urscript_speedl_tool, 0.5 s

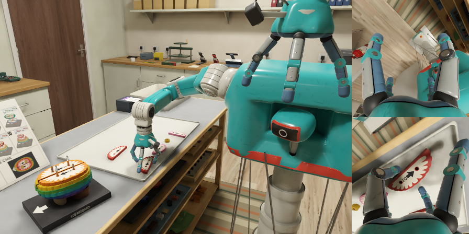R -119 521 899, 0 100 1, -99 0 15, 57, tips 0 -35 123, 95 0 110, 0 35 123, -95 0 110. L 190 92 405, 0 100 0, -89 0 45, 126, tips 0 73 123, 73 0 123, 0 -73 123, -73 0 123. Base. Camera 550, 0 35 94, 100 -1 0

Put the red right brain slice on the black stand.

speedl(in_tool([0.000, 0.001, 0.023, 0.00, 0.00, 0.00]), a=5) # right
rq_move(156) # right
set_thumb([0.000, 0.010, 0.000]) # right
set_index([0.000, 0.000, 0.000]) # right
set_middle([0.000, -0.014, 0.000]) # right
set_ring([0.000, 0.000, 0.000]) # right
speedl(in_tool([0.000, 0.000, 0.000, 0.00, 0.00, 0.00]), a=5) # left
rq_move(0) # left
set_thumb([0.000, 0.000, 0.000]) # left
set_index([0.000, 0.000, 0.000]) # left
set_middle([0.000, 0.000, 0.000]) # left
set_ring([0.000, 0.000, 0.000]) # left
set_base([0.000, 0.000, 0.000])
